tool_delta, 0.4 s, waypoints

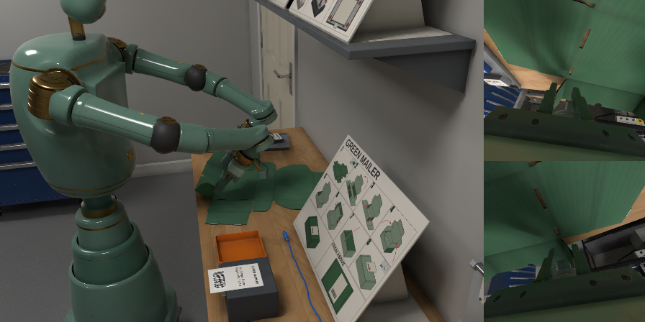R -108 682 1221, -61 79 8, -14 -1 -99, 29. L -79 682 1438, -61 79 9, -13 1 -99, 29. Base. Camera 735, -2 44 90, 100 5 0

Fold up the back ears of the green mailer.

R508510457501522499517 L508491457498522501517 B500500500
